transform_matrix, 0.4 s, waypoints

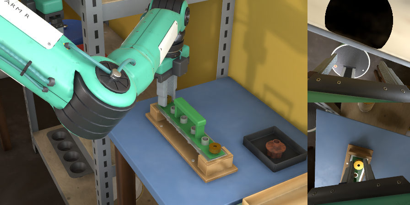R 586 -301 59, 0 0 -100, 97 25 0, 23. L 421 -51 157, 0 0 -100, 0 -100 0, 110. Base. Camera -30 -1025 666, 52 65 -55, 78 -62 0
right matrix: -0.252 0.968 -0.002 0.586 0.968 0.252 -0.003 -0.301 -0.002 -0.002 -1.000 0.059; gripper: 0.023
left matrix: 1.000 0.000 -0.002 0.421 0.000 -1.000 0.002 -0.051 -0.002 -0.002 -1.000 0.157; gripper: 0.110
base: 0.000 0.000 0.000

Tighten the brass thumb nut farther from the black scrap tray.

right matrix: 0.296 0.955 0.006 0.588 0.955 -0.296 0.002 -0.299 0.003 0.005 -1.000 0.059; gripper: 0.033
left matrix: 1.000 0.000 -0.001 0.421 0.000 -1.000 0.001 -0.051 -0.001 -0.001 -1.000 0.157
